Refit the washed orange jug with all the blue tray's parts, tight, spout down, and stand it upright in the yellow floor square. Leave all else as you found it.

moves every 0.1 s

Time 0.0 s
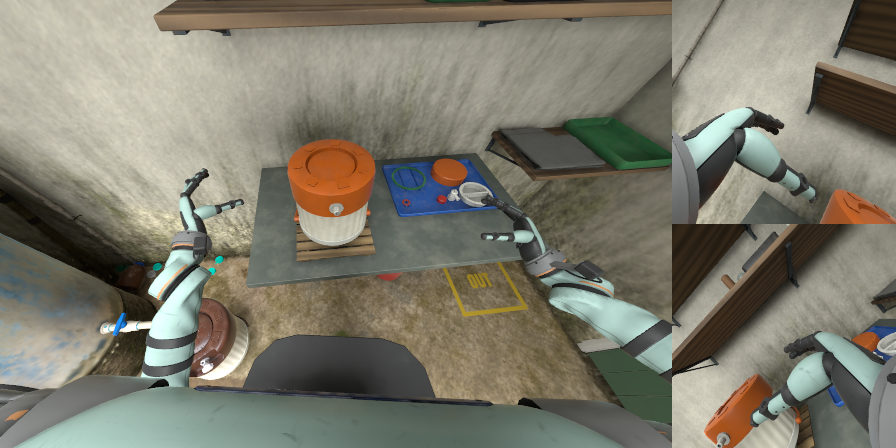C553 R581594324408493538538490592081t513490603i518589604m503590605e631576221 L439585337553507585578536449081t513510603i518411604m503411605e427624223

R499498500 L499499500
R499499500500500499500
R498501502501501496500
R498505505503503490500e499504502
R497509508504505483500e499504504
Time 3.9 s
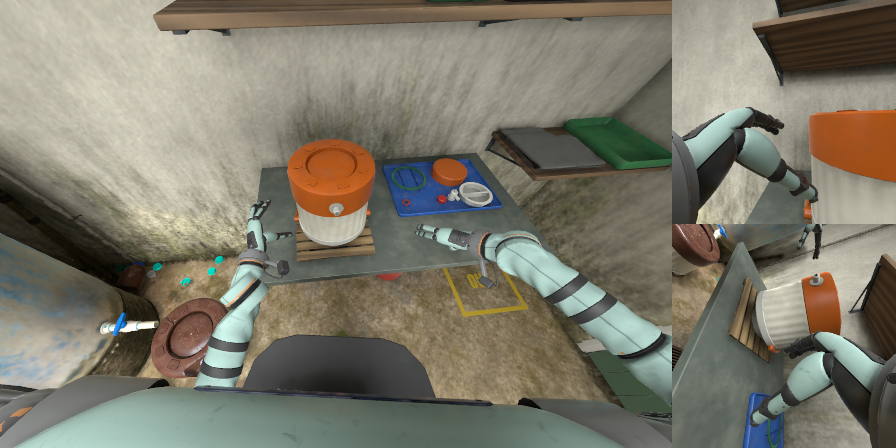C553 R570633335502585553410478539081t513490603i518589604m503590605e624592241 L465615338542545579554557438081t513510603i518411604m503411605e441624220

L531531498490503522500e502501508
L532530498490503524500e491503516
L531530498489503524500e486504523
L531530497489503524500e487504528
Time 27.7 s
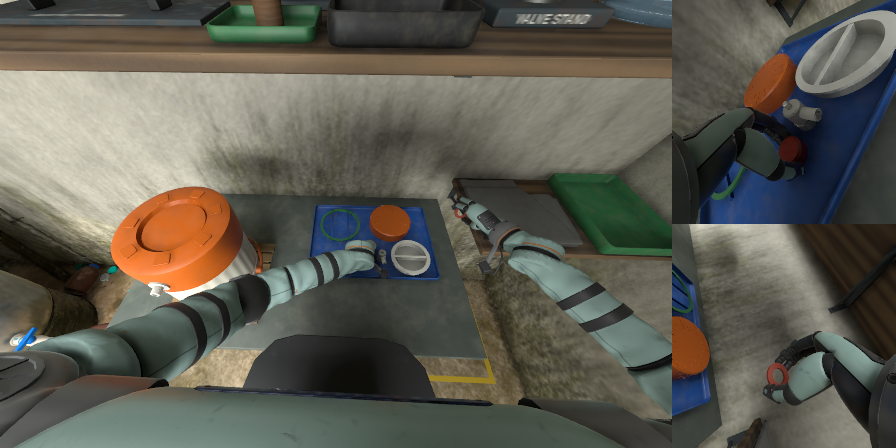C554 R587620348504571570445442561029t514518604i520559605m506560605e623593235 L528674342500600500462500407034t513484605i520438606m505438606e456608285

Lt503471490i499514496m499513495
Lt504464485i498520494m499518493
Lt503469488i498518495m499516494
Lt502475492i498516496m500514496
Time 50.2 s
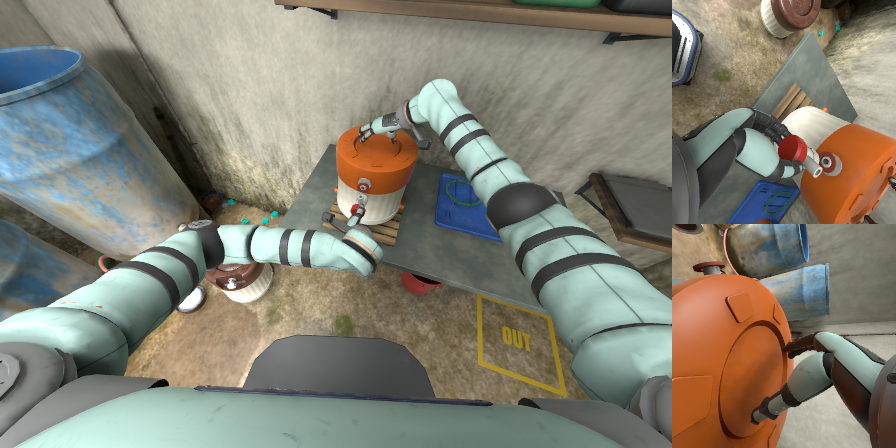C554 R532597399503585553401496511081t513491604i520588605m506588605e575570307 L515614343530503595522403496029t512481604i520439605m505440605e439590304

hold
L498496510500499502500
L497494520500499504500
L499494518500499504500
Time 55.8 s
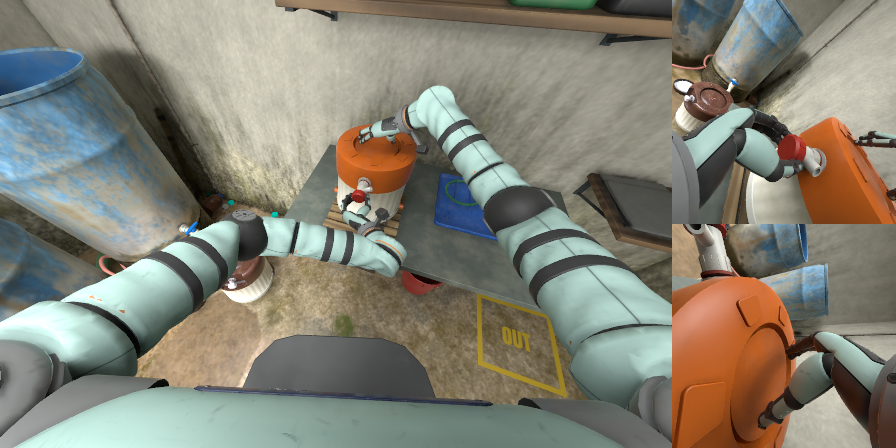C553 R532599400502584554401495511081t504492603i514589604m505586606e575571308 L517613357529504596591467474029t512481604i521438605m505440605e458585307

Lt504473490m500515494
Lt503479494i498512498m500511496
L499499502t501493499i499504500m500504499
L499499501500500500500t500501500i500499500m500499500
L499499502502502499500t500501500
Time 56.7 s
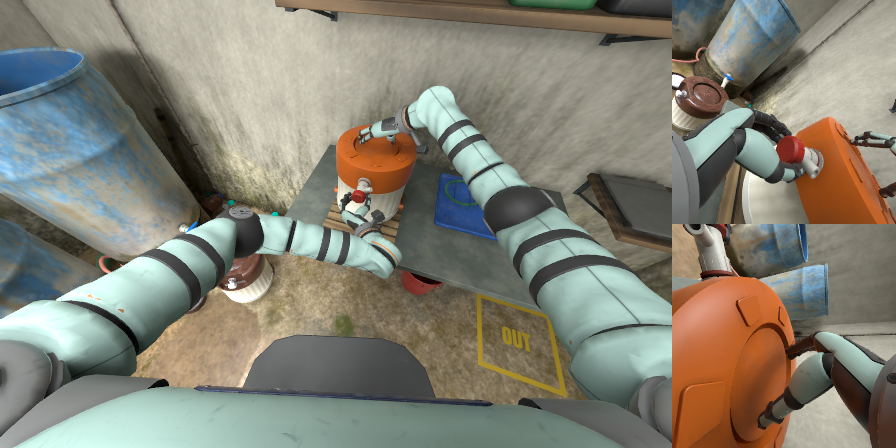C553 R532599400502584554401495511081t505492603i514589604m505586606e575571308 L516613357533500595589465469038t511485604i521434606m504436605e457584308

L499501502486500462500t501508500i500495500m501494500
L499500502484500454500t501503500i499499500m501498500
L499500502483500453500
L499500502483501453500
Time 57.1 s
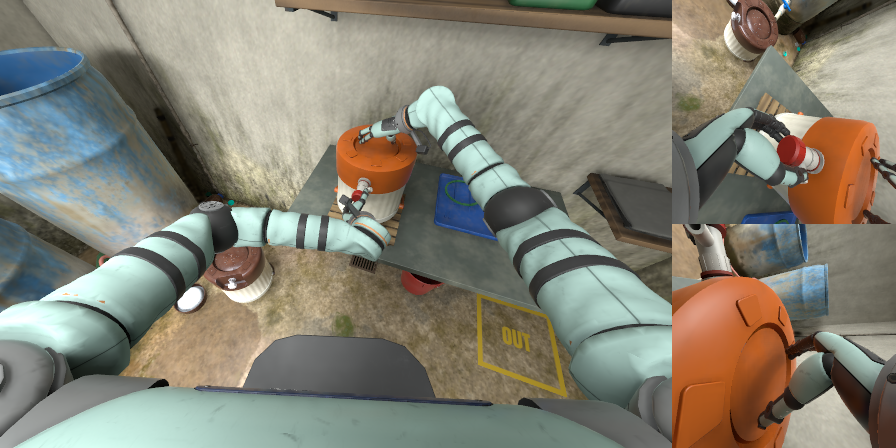C553 R532599400502584554401495511081t505492603i514589604m505586606e575571308 L516613357532500595540409487049t513491604i520430606m505430605e445583310

L499500502484501453500
L499500502484500453500
L500500502483500453500
L500500502483501453500
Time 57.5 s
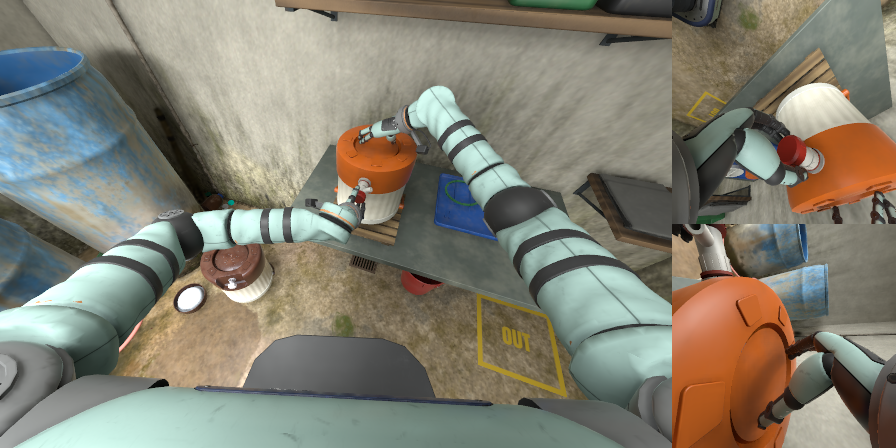C553 R532599400502584554401495511081t505491603i514589604m505586606e575571308 L517613357532501595469405511048t513491604i520431606m505431605e429585307

L499500502484501453500
L499501502484501453500
L499501502484501453500
L499501502485501453500
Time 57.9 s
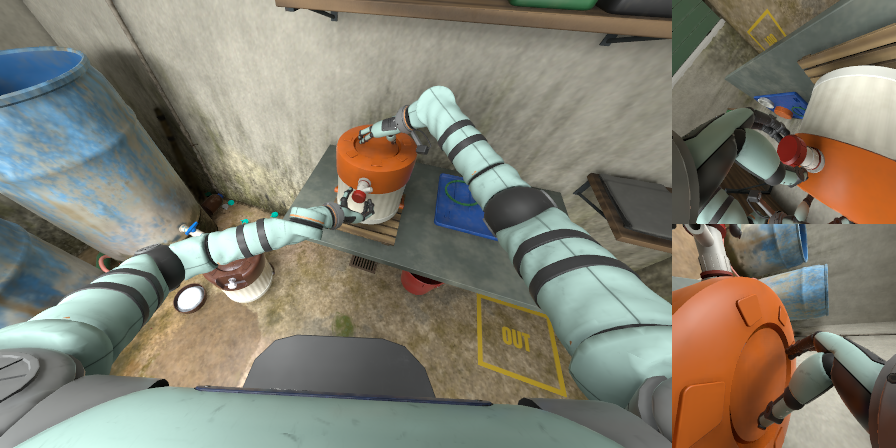C553 R532599400502584554401495511081t505491603i514588604m505586606e575571308 L517613357532501595421446528048t513491604i520431606m505431605e418596296

L499501502485500452500
L499502502484500452500
L499502501484500453500
L499502501484500453500
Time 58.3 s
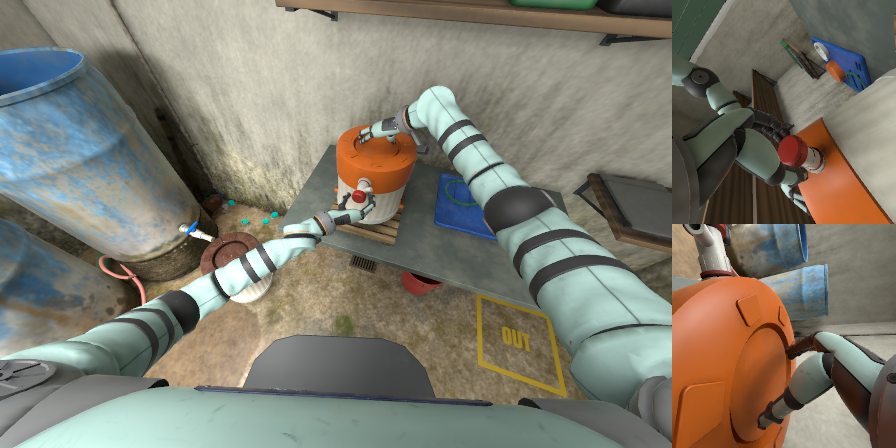C553 R532599400502584554401495511081t505491603i514588604m505586606e575571308 L516612357533501594410528532048t513491604i520431606m505431605e423612280

L500503502485499456500
L500503502491499472500e520511487
hold
hold
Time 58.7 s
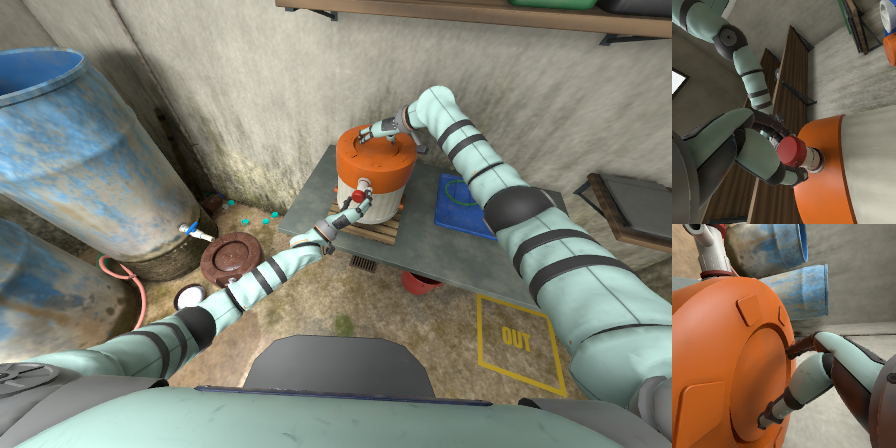C553 R532599400502584554401495511081t505491603i514589604m505586606e575571308 L516613357533500594425560526048t513491604i520431606m505431605e430618273

hold
hold
hold
L501501502
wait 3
L499500502t500493500i500505500m500506500
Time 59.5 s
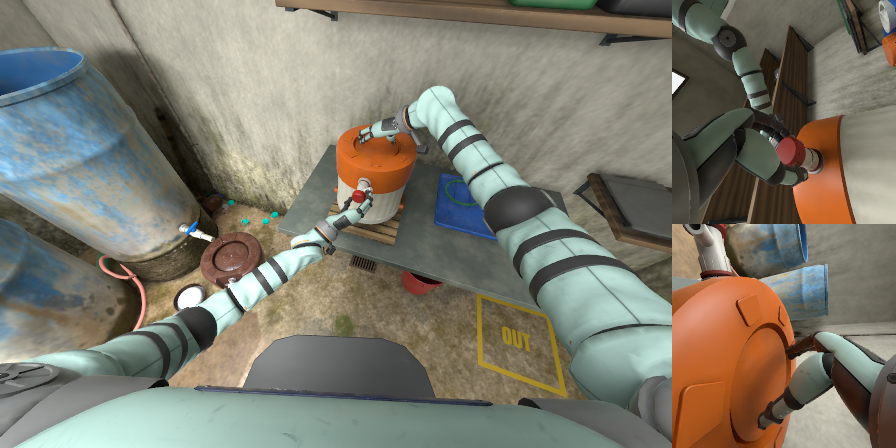C553 R532599400502584554401495511081t505491603i514589604m505586606e575571308 L517613357533500594424560526048t513491604i520431606m505431605e431618273

L499500501t500488500i500511500m500511500
Lt500488500i500512500m500512500
Lt500491499i500504499m500504499
Lt502479495i499506498m500507497
Lt503466487i498513496m499513494
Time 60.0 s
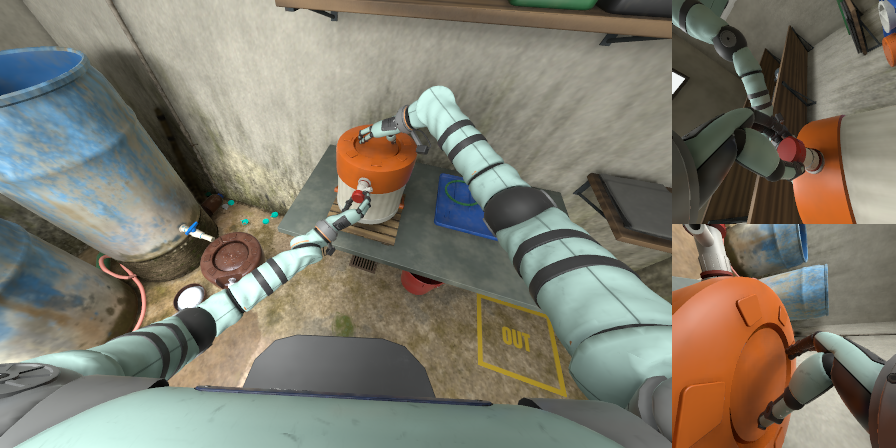C553 R532599400502584554401495511081t505491603i514588604m505586606e575571308 L516613357533500594424560526031t513483604i520439605m505439605e430618273

Lt504464485i498515495m499516493
L500500501501500503500t504463484i498519495m499519493
L500499501507500520500i498519494
L501499501513500538500m501519493
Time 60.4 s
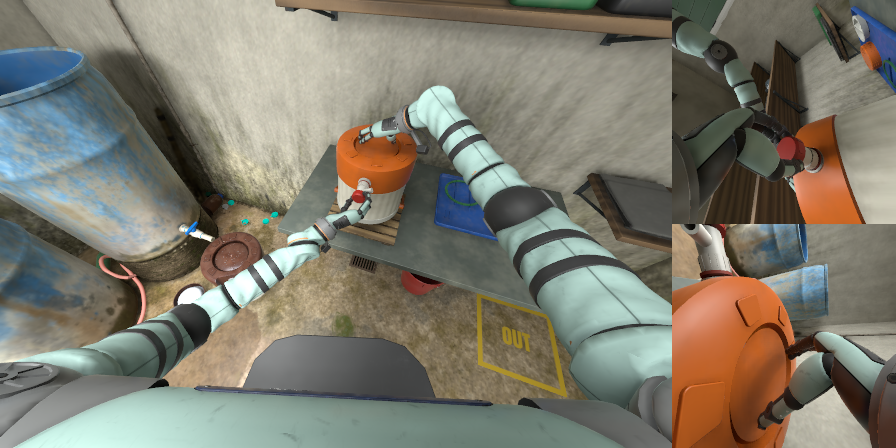C553 R532599400501584554401495511081t505491603i515589604m505586606e575571308 L516613357533500594414540530029t514481604i520440605m503440605e428617274

L500500501515500545500t503464484m501518493
L500500501516500547500t502466486i498517495m501516494
L500500501516501547500t501468487i499515496m501515494
L500500501515501547500t501470489i499514496m501514495e490460541
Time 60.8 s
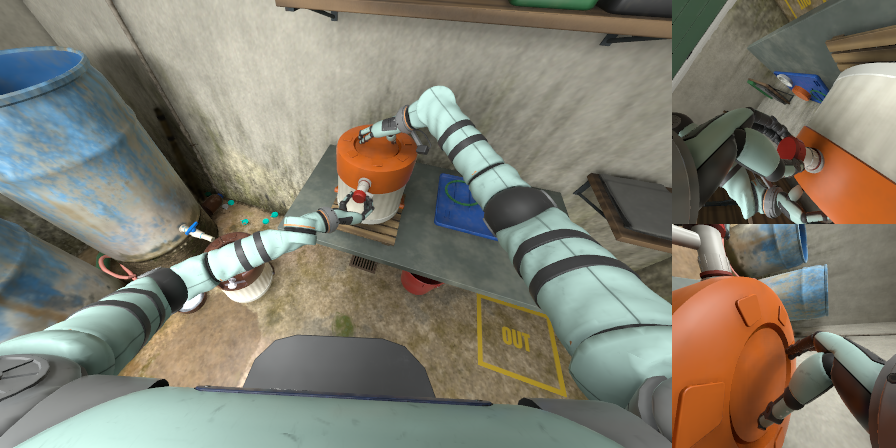C553 R532599400501584554401495511081t505491603i515589604m505586606e575571308 L516613357533499594411466531030t513482605i520440605m505439605e418604288

L500500501515500547500t500472490i499513497m500513495
L500500501515500547500t501473491i498512497
L500500501515500548500t501475492m500513496
L500500501516500548500i498511497
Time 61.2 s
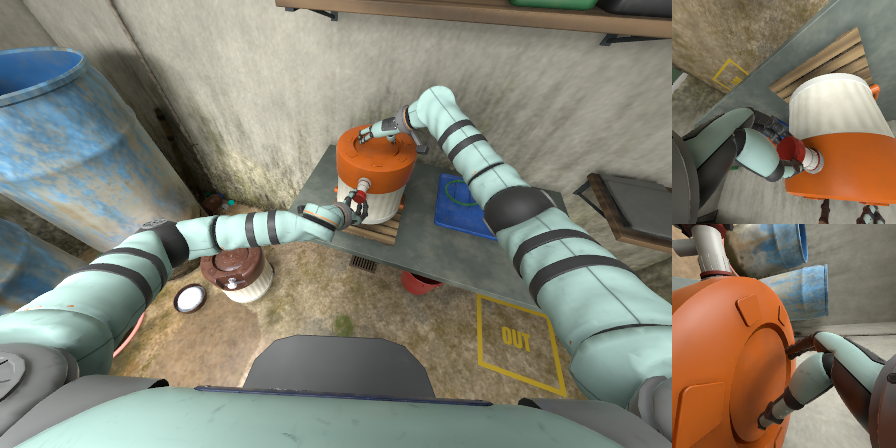C553 R532599400501584554401495511081t505491603i515589604m505586606e575571308 L516613357533499594458410514030t512482604i520440605m505439605e422588304

L500501501516500547500
L500501501515499547500t502474491i498512497m500514495
L500500501515499548500t503471490i498513497
L501501501515499548500t503470489i499514496m500515494e541499503
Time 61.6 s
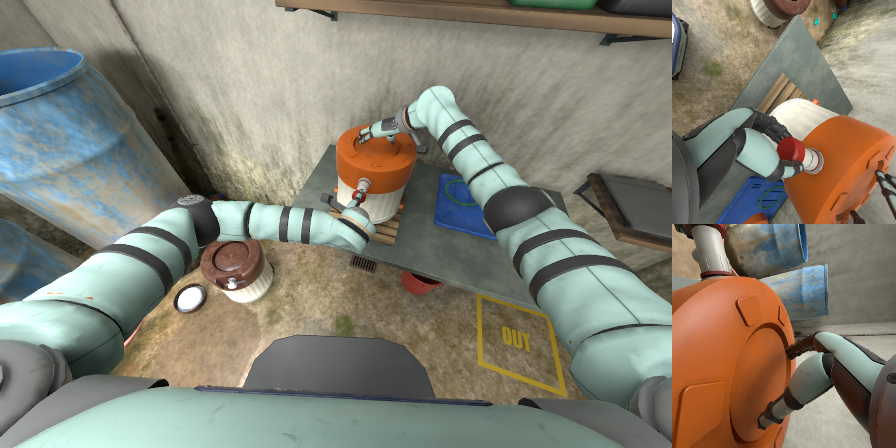C553 R532599400501584554401495511081t505491603i515589604m505586606e575571308 L516613357534500594529405489030t512482604i519440605m505439605e438580311

L501501501516499547500t503468488i499515496m500516494
L500501501516499547500
L500501501516499547500
L500501501515499544500
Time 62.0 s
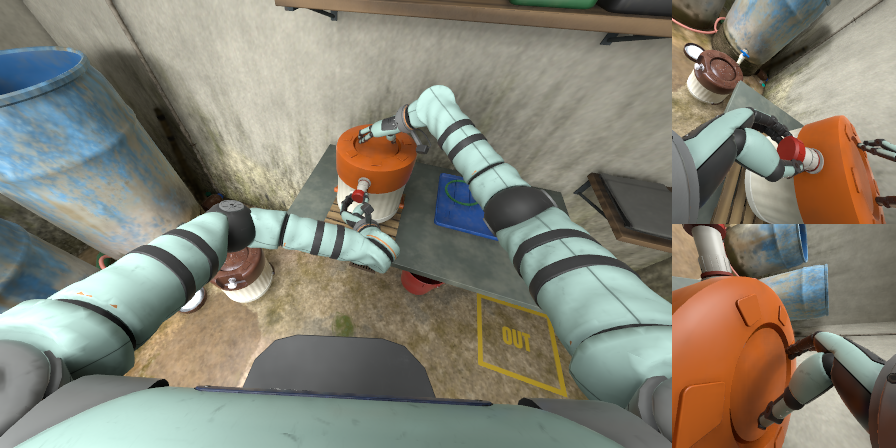C553 R532598400502584554401495511081t505491603i515589604m505586606e575571308 L516613357533500594583452471030t513482604i521440605m506439605e453581310

L500501501509499527500
hold
L499501501
L499500501499500500500t503470489i498514496
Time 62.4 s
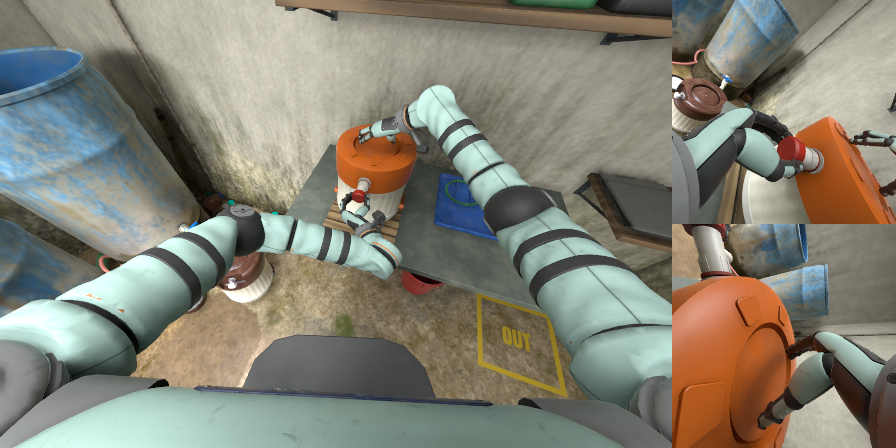C553 R532599400502584554401495511081t505491603i515589604m505586606e575571308 L516613357533500594589467469030t513482604i521440605m506439605e457583308

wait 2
L499501500t502477493i498510497m499512496
Lt500492498i499504499m500504499
Lt500501500i500499500m500499500
L499500501i500499500
Lt500501500i500499500m500498500
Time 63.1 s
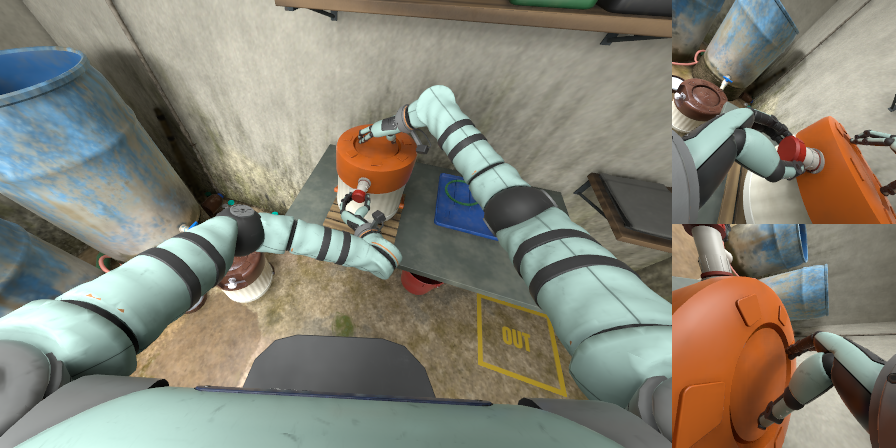C553 R532599400502584554401495511081t505491603i515589604m505586606e575571308 L516613357533500594589467469034t513484605i521438605m506437606e457583308

L499500501499500496500t500502500i500498500m500498500
L499500501493500480500t500506500i500495500m500495500
L499500502486500462500t499509500i499491500m500492500
L499500502484500454500t499506500i499494500m500495500
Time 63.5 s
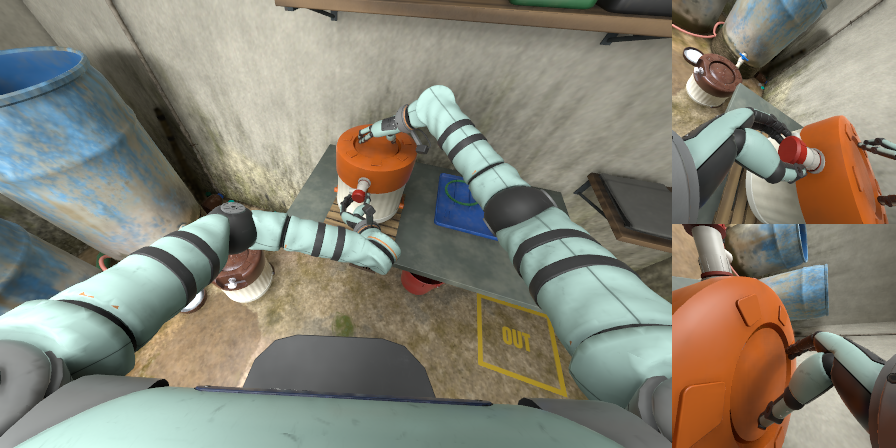C553 R532599400502584554401495511081t504491603i515589604m505586606e575571308 L516613357533500594575439474044t513489605i521433605m506432606e452582309

L499500502484500453500t500502500i499498500m500498500
L499500502483500453500
L500500502483500453500t500499500
L500499502484501453500
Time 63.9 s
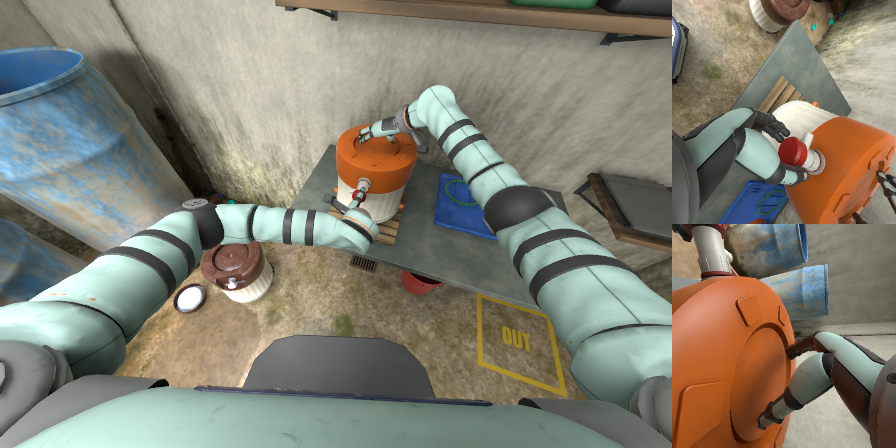C553 R532599400502584554401495511081t504491603i515589604m505586606e575571308 L516613356532500595514401496048t513491605i520431605m506430606e437582310

L499500502484501453500
L499500502484501453500
L499500502484501453500
L499500502484501453500
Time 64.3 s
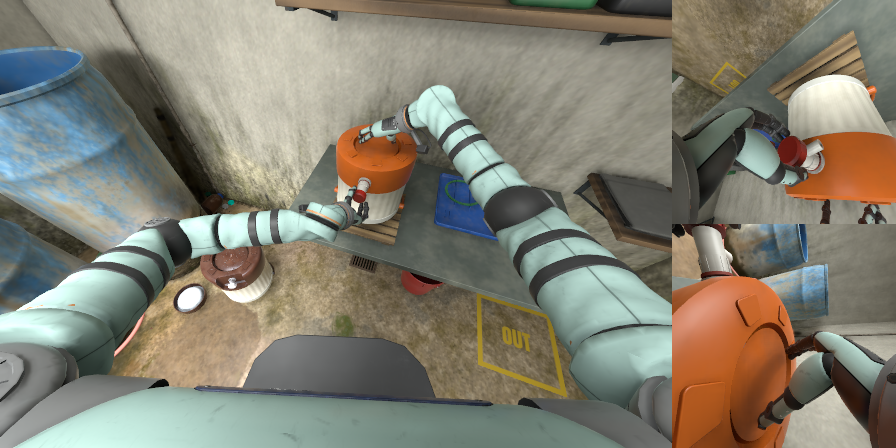C553 R532599400501584554401495511081t504491603i515589604m505586606e575571308 L517613357532501595445418519048t513491605i520431605m506430606e422589303

L499500502484501453500
L499501502484501453500
L499501501485500453500
L499501501485500452500
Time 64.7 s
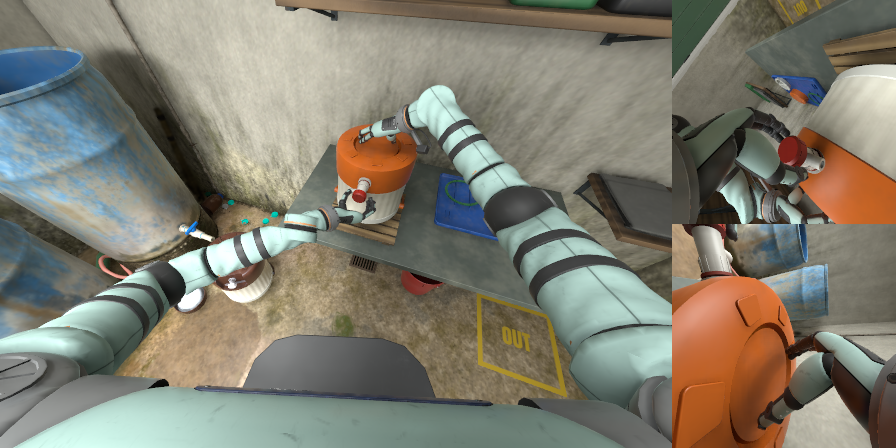C553 R532599400501584554401495511081t504491603i515589604m505586606e575571308 L517613357533501594407481532048t513491605i520431605m506430606e418605288

L500502502484500452500
L500502502484499453500
L499502502486499456500
L499502501492499472500
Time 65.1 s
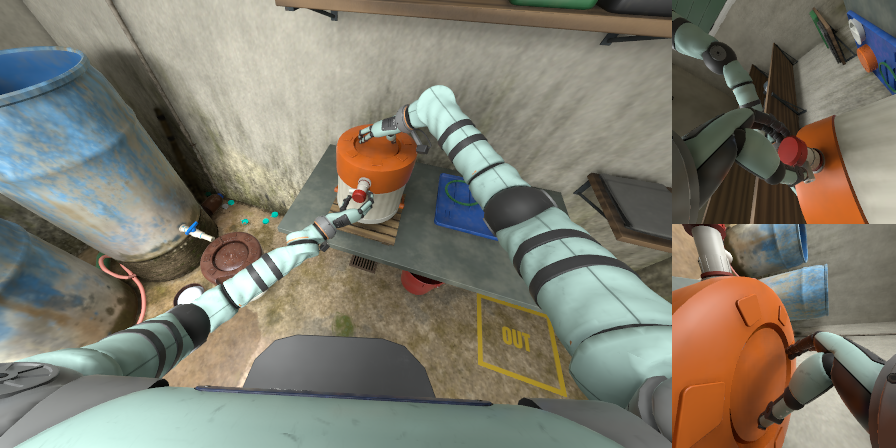C553 R532599400501584554401495511081t504491603i515589604m505586606e575571308 L516613357533501594420553528048t513491605i520431605m506430606e429617273

L500502501497499490500
hold
hold
L501501503t500497500i500503500m500503500
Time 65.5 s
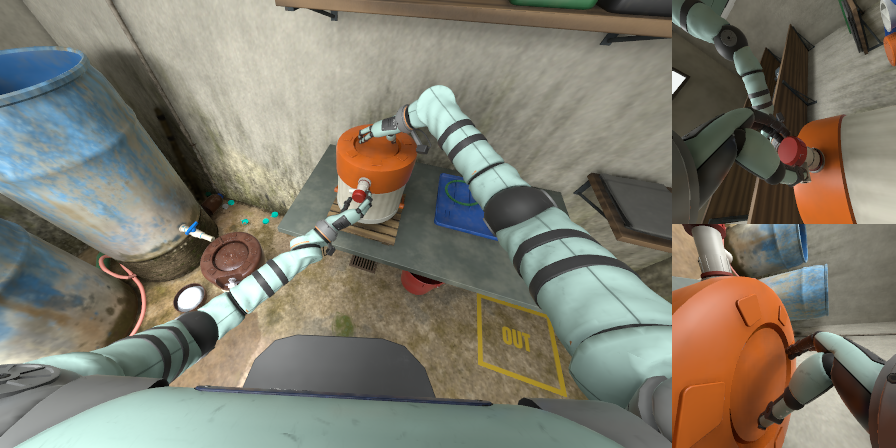C553 R532599400501584554401495511081t504491603i515589604m505586606e575571308 L516613356533500594425560526048t513491605i520431605m506430606e431619271

L501500504t500492500i500508500m500509500
Lt500488500i500512500m500512500
Lt500496500i500502500m500502500
Lt501485497i499506499m500506498
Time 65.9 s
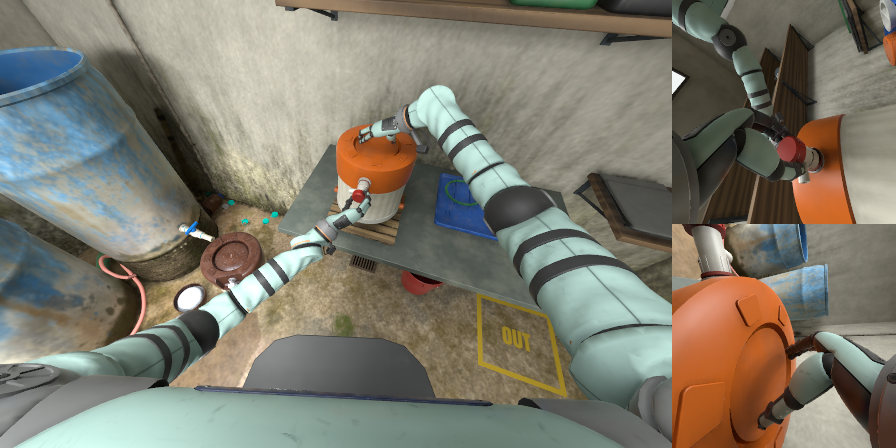C553 R532599400501584554401495511081t504491603i515589604m505586606e575571308 L516613357533500595424560526034t513485605i520438606m506438606e432618272

Lt503472491i499512497m499512495
Lt504463485i498518495m499517493
L501500502501500504500
L501500501507500520500t505463484i498521493m499519492
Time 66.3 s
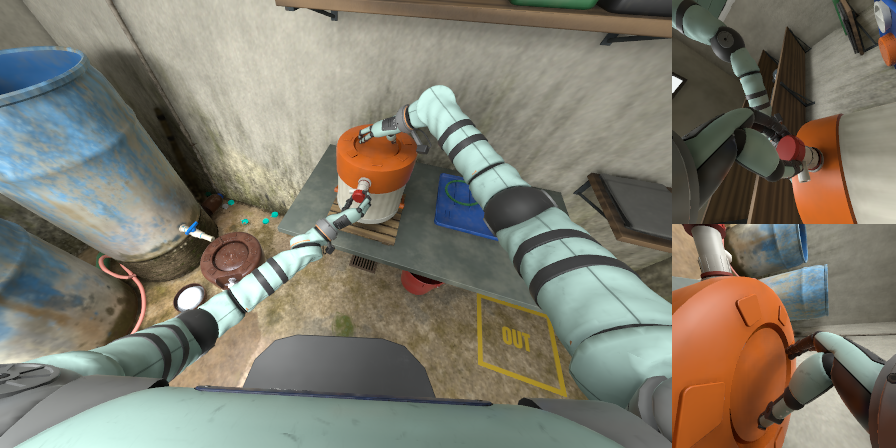C553 R532599400501584554401495511081t504491603i515589604m505586606e575571308 L517613357533500595421554527030t512481604i520439605m505439605e432618272

L501500501513501538500m500519493
L501500502515501546500t504466486i498519494m500517494
L501500502516500547500t504466486
L501501502516500547500t504467487i498517495m500515494e481462540
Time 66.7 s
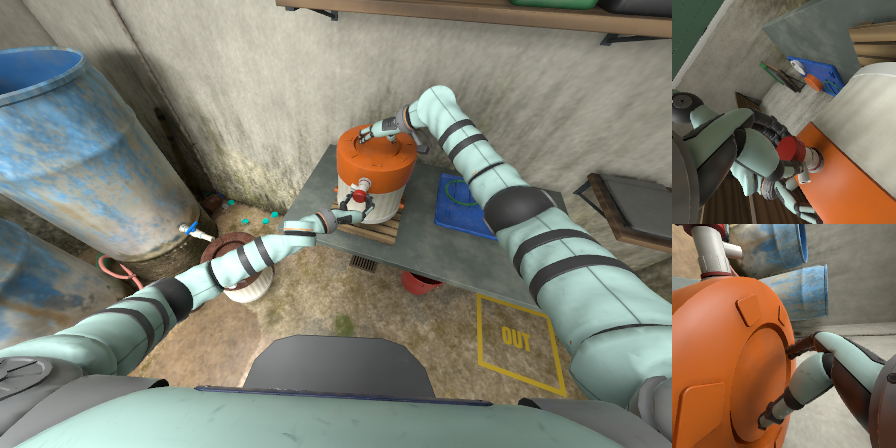C553 R532599400501584554401495511081t504491603i515589604m505586606e575571308 L517613357532499595406485532030t512482605i520440605m505440605e420608284

L500500502515500547500t504470489i498516496m500514495
L500500502515501548500t504471490i498515496m500513496e500455542
L500501502515501548500t504473491i498514497m499512496
L500501502515500547500t503476493i499512497m500510497
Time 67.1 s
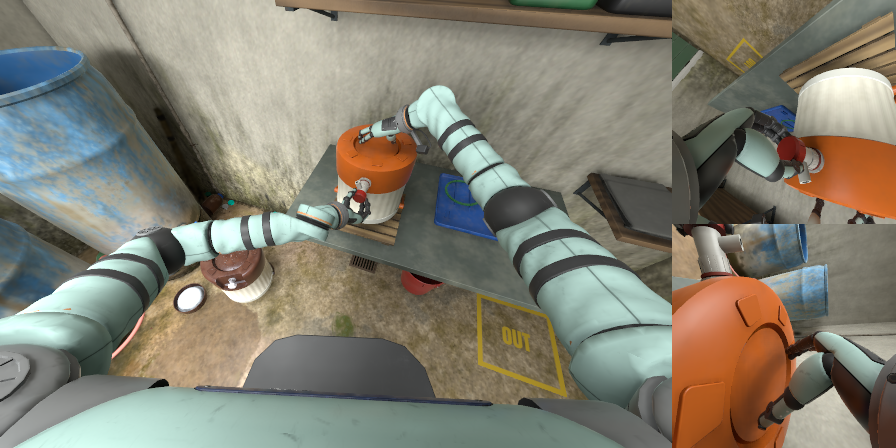C553 R532599400501584554401495511081t504491603i515589604m505586606e575571308 L517613357533499594436427522030t512482605i519440605m505440605e420590302

L500501502515500547500t503475492i499513497m500511496
L500500502515500548500
L500500502516499548500t503476493i499512497
L500501502516499547500t503473491i499514496m500512496
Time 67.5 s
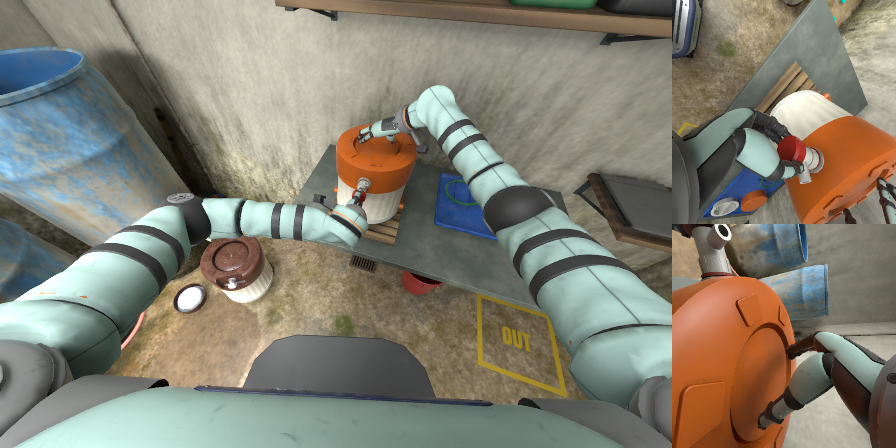C553 R532599400501584554401495511081t504491603i515589604m505586606e575571308 L516613357534499594502400499030t512482604i520440605m505440605e434579311

L500500502515499547500t504469489i498516496m500514495
L500500502515499547500t504467487i498517495m500515494
L500500502516499547500
L500500502516499547500
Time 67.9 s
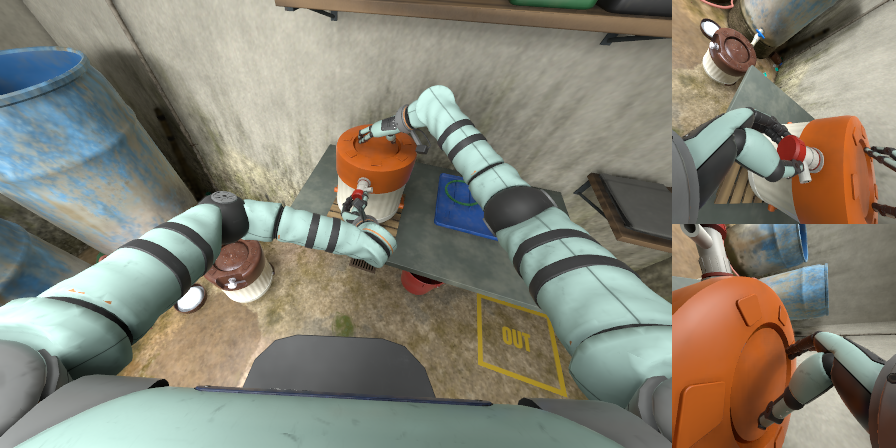C553 R532599400502584554401495511081t504491603i515589604m505587606e575571308 L516613357533500594573437474030t513482604i520440605m505440605e451578312

L500500502515500543500
L500499501509500526500t503469488m499514495
L500499501503499509500t503470489i498517495
Lt502474492i498515496m500513496
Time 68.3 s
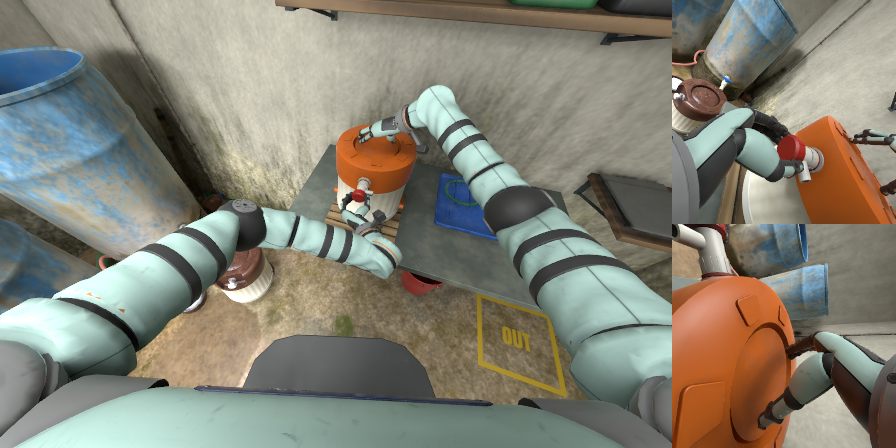C553 R532599400502584554401495511081t504491603i515589604m505587606e575571308 L517613357533500594589468469030t513481604i520439605m504440605e458580309

Lt502478494i498513497m501511497
Lt502481495i499512497m501509497
hold
Lt501490498i500506499m500505499
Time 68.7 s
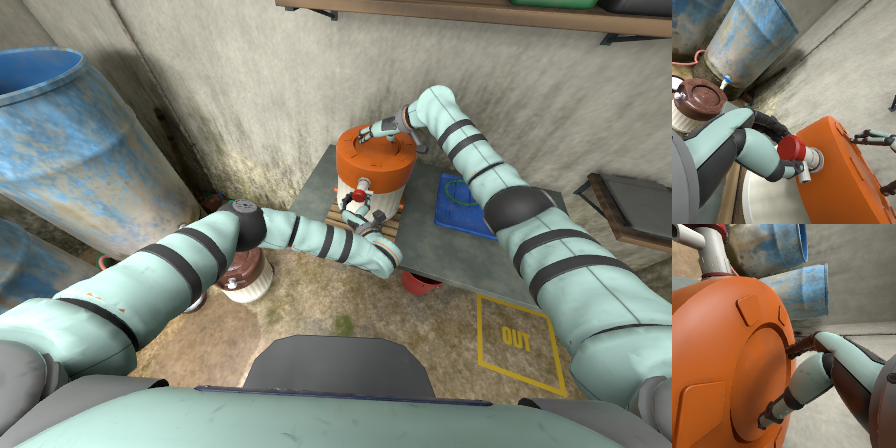C553 R532599400502584554401495511081t504491603i515589604m505586606e575571308 L517613357533500595589467469031t513482604i520439605m505439605e459580309

L499500500t500499500i499500500m499500500
Lt500501500i499499500m500499500
L500500502t500501500i499499500m500499500
Lt500501500i500498500m500498500
